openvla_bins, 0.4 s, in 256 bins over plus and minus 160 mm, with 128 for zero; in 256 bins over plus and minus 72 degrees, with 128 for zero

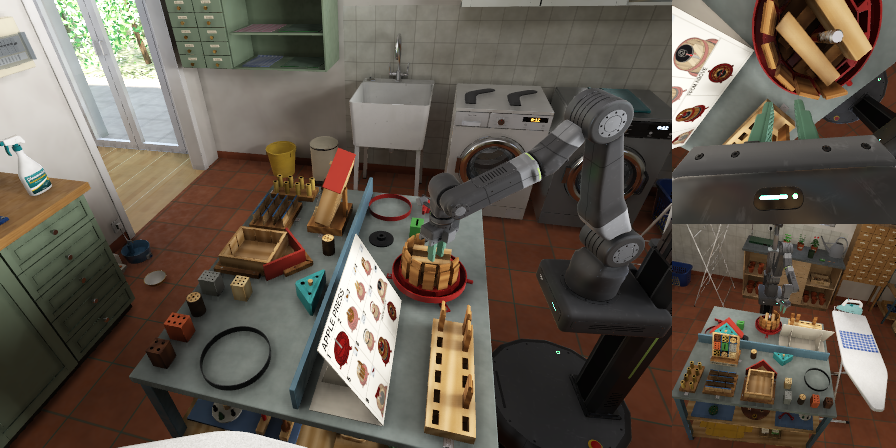R 296 91 1152, 4 80 60, 82 -36 44, 26. Base. Camera 979, -4 -81 -59

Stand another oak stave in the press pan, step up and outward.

133 181 68 131 184 169 60 128 128 128
